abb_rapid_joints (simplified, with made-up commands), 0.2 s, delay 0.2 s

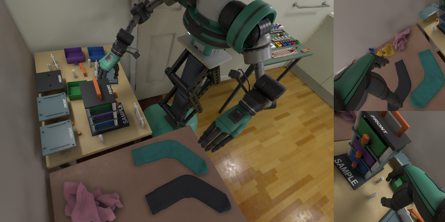R joints 33 37 -48 108 23 -70 42, 499 -115 937, 3 1 -100, 99 16 3, 44, tips 15 18 125, 24 76 125, 7 76 125, -10 40 66, -21 39 60. L joints -2 43 36 125 54 -97 2, 380 430 1109, 0 0 -100, -100 0 0, 96, tips 15 12 123, 21 -106 124, 4 -106 126, -13 -107 122, -28 -104 102. Torso joints 366. Base. Camera 752 502 1599, -47 -38 -80, -78 60 18
T_ROB_R: MoveAbsJ [33.1,37.3,-48.0,107.6,23.0,-70.1,42.2], v10, fine, tool0;
T_ROB_R: g_MoveTo 43.7;
T_ROB_R: Set_thumb [14.8,17.7,124.6];
T_ROB_R: Set_index [24.1,76.5,125.2];
T_ROB_R: Set_middle [6.6,76.3,125.0];
T_ROB_R: Set_ring [-9.8,39.9,65.6];
T_ROB_R: Set_little [-21.0,39.1,59.6];
T_ROB_L: MoveAbsJ [-2.3,42.8,35.8,124.6,53.6,-97.2,1.9], v10, fine, tool0;
T_ROB_L: g_MoveTo 96.0;
T_ROB_L: Set_thumb [15.0,12.1,123.0];
T_ROB_L: Set_index [21.1,-105.7,124.2];
T_ROB_L: Set_middle [3.6,-106.4,125.9];
T_ROB_L: Set_ring [-12.5,-106.9,121.5];
T_ROB_L: Set_little [-28.1,-104.4,102.2];
Set_torso [366.0];
Set_base [0.0,0.0,0.0];

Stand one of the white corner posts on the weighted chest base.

T_ROB_R: MoveAbsJ [30.4,36.4,-50.6,102.3,19.1,-63.1,43.3], v150, fine, tool0;
T_ROB_R: g_MoveTo 43.9;
T_ROB_R: Set_thumb [14.9,17.6,124.6];
T_ROB_R: Set_index [24.0,76.5,125.2];
T_ROB_R: Set_little [-20.7,39.1,59.7];
T_ROB_L: Set_thumb [15.0,12.0,123.1];
T_ROB_L: Set_middle [3.7,-106.0,125.8];
